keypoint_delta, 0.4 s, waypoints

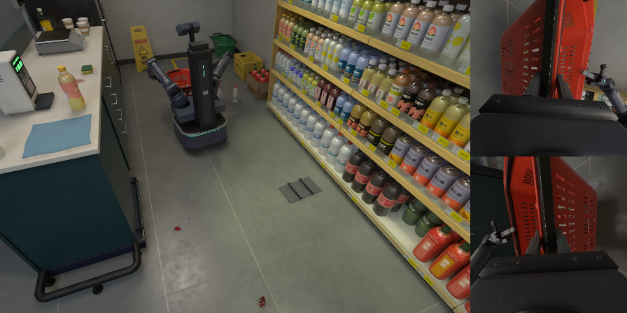R -441 1258 2812, -83 56 2, 55 81 19, 28. L -719 1260 2712, 63 55 54, 54 -82 20, 32. Base. Camera 1664, 0 66 75, 100 0 0

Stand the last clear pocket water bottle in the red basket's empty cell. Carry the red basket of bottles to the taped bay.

R502491502514519507483474496 L497489501482524495517472508 B531497499
